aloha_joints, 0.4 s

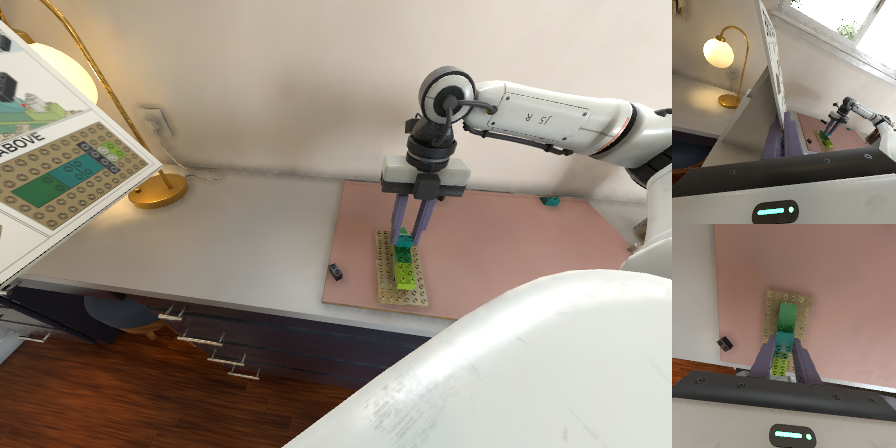R joints 96 77 -86 124 -78 98 -96, 337 -319 88, -7 5 -100, -59 -81 0, 31. L joints 106 121 -65 123 153 -64 -7, 317 329 385, 66 -72 -22, -56 -66 50, 3. Torso joints 269. Base. Camera 140 -41 440, 61 -36 -71, -50 -86 0
[1.844, 2.117, -1.140, 2.144, 2.675, -1.111, -0.120, 0.02, 1.677, 1.341, -1.500, 2.163, -1.368, 1.709, -1.672, 0.24, 0.269, 0.000, 0.000, 0.000]

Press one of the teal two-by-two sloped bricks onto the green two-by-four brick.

[1.852, 2.123, -1.151, 2.148, 2.682, -1.100, -0.132, 0.00, 1.664, 1.344, -1.506, 2.164, -1.381, 1.695, -1.677, 0.16, 0.269, 0.000, 0.000, 0.000]
